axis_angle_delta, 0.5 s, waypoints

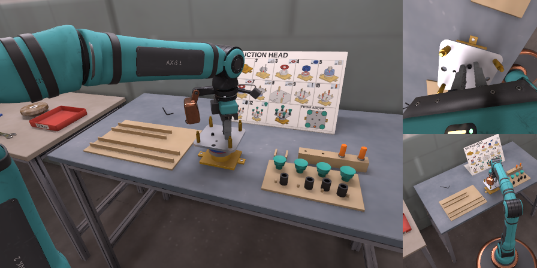R 623 -112 925, 0 0 -100, -76 -65 0, 19. Camera 60 -453 1315, 68 53 -51, 58 -81 -8

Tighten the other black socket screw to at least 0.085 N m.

position: 0.1 0.0 0.0; rotation: 0.00 0.01 -1.00 64.3; gripper: 0.0
